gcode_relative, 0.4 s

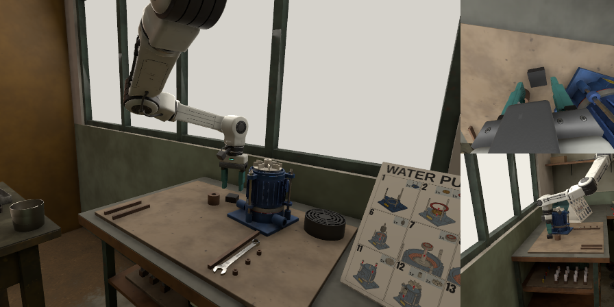R 662 297 70, 0 0 -100, 57 -82 0, 55. Base. Camera 114 -444 378, 57 80 -20, 82 -58 4

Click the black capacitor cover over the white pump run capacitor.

G91 G1 X0.2 Y0.0 Z-8.7 A0.0 B0.0 C0.5 S54.5
